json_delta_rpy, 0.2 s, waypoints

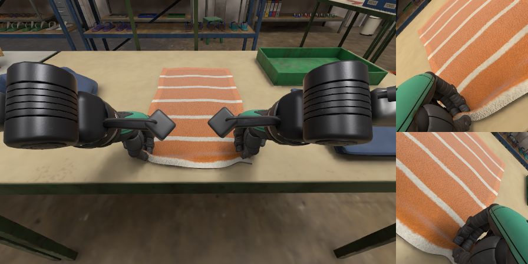R 474 -101 16, 0 0 -100, 99 13 0, 1, tips 17 44 122, 22 60 125, 4 59 124, -12 56 122, -28 58 109. L 469 114 16, 0 0 -100, -99 12 0, 0, tips 16 -44 121, 20 -59 124, 4 -59 124, -12 -56 122, -28 -58 109. Base. Head 0 24. Camera 239 0 304, 72 0 -69, 0 -100 0

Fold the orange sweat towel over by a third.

{"right": {"position": {"x": 0.1, "y": -0.1, "z": -3.3}, "rotation": {"roll": -0.1, "pitch": 0.5, "yaw": 0.0}, "grip": 0.00, "thumb": {"thumb_x": 1.9, "thumb_y": 23.2, "thumb_z": -12.1}, "index": {"index_x": -1.4, "index_y": -16.6, "index_z": -6.1}, "middle": {"middle_x": -0.1, "middle_y": -7.1, "middle_z": -3.0}, "ring": {"ring_x": 0.0, "ring_y": -1.1, "ring_z": 0.0}, "little": {"little_x": 0.0, "little_y": -1.4, "little_z": 0.0}}, "left": {"position": {"x": 0.2, "y": 1.3, "z": -4.0}, "rotation": {"roll": 0.2, "pitch": 0.4, "yaw": 0.1}, "thumb": {"thumb_x": 2.3, "thumb_y": -21.7, "thumb_z": -11.1}, "index": {"index_x": -0.5, "index_y": 15.2, "index_z": -6.1}, "middle": {"middle_x": 0.6, "middle_y": 6.0, "middle_z": -2.1}, "ring": {"ring_x": 0.0, "ring_y": 0.8, "ring_z": -0.1}, "little": {"little_x": 0.0, "little_y": 0.8, "little_z": 0.0}}, "base": {"forward": 0.0, "left": 0.1, "turn_left": 0.0}, "head": {"pan": -0.1, "tilt": 0.0}}
